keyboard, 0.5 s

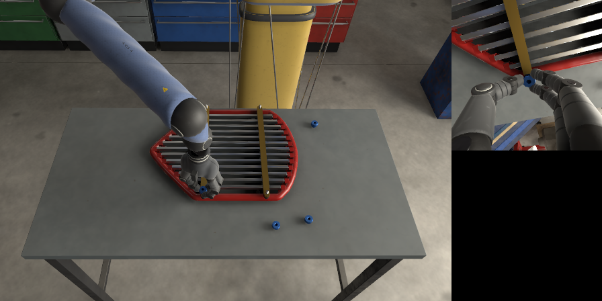R -65 959 548, 0 100 0, 96 0 -29, 10, tips 0 -16 176, 15 16 177, -15 16 177. Base. Camera 1881, 1 81 59, 100 -1 0

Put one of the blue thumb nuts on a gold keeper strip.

> d2 w2 e51 x10
